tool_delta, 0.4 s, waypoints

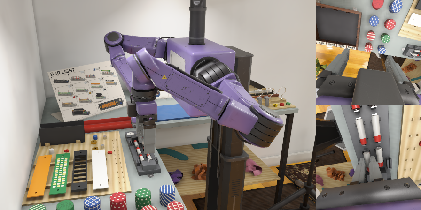R -75 666 1315, 0 100 0, -97 0 -24, 13. L -38 407 798, 0 100 0, -24 0 97, 94. Base. Camera 1540, 0 36 93, 100 1 0

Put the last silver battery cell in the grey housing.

R501499510500500499487 L500500500 B500500500
